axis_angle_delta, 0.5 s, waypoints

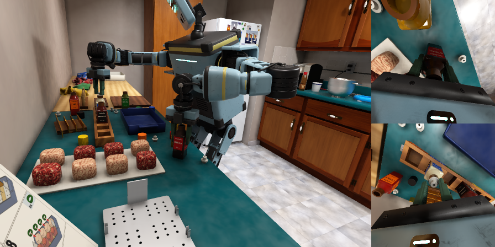R 522 -241 152, 2 -1 -100, -49 87 -1, 28. L 406 317 71, -1 0 -100, -51 86 0, 45. Base. Camera 852 867 378, -61 -72 -32, -78 62 7

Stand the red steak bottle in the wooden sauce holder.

right position: -0.7 -0.5 1.6; rotation: -0.12 0.02 -0.99 3.5; gripper: 2.8
left position: 0.6 -0.7 2.9; rotation: 0.02 0.19 0.98 0.2; gripper: 3.9
